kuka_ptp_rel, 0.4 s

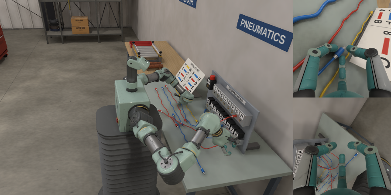R joints 145 85 -119 124 -124 94 10, 450 -432 328, 61 0 -79, -79 0 -61, 32, tips 0 -24 146, 21 12 147, -20 12 147. L joints 86 37 -125 76 -157 104 105, 561 484 21, 8 77 -63, 6 63 77, 25, tips 0 21 146, 19 -9 146, -17 -10 145. Torso joints 406. Base. Camera -152 -1137 1112, 20 83 -52, 98 -21 4

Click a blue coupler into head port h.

R: PTP_REL {A1 -0.13, A2 -0.28, A3 -0.05, A4 -0.07, A5 0.05, A6 -0.18, A7 0.25}
R: GRIP(31.3)
L: PTP_REL {A1 -0.77, A2 -0.18, A3 0.28, A4 -0.95, A5 0.05, A6 -0.68, A7 0.07}
L: GRIP(19.7)
L: SET_thumb({thumb_x 0.0, thumb_y -2.0, thumb_z -1.5})
L: SET_index({index_x -3.8, index_y 1.6, index_z -1.9})
L: SET_middle({middle_x 2.9, middle_y 1.5, middle_z -1.2})
